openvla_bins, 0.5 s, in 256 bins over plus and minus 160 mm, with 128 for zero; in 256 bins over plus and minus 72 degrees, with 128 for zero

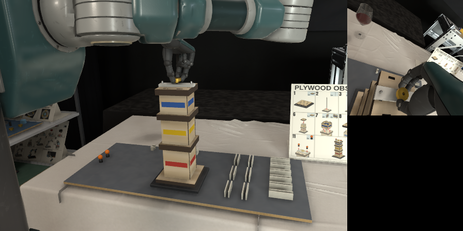R 9 -115 863, 4 95 29, 62 -25 74, 19, tips 14 29 124, 25 63 125, 7 64 125, -10 43 56, -22 42 51. Base. Camera 498, -5 -96 -29

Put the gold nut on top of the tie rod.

128 128 128 131 181 144 11 128 128 128 128 128 128 128 128 128 128 128 128 128 128 128 128 128 128
